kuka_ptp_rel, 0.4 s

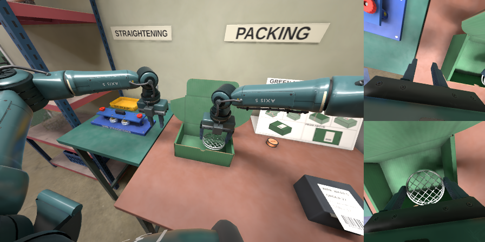R joints 109 7 -114 81 -75 69 -115, 511 9 93, 15 1 -99, 7 -100 0, 94. L joints 109 52 -107 99 -83 83 -130, 491 262 126, 10 1 -100, 7 -100 0, 36. Torso joints 330. Base. Camera 113 26 454, 77 24 -59, 30 -95 0

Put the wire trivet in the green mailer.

R: PTP_REL {A1 -5.64, A2 -1.25, A3 -3.10, A4 -0.75, A5 -4.66, A6 -4.94, A7 2.01}
R: GRIP(91.2)
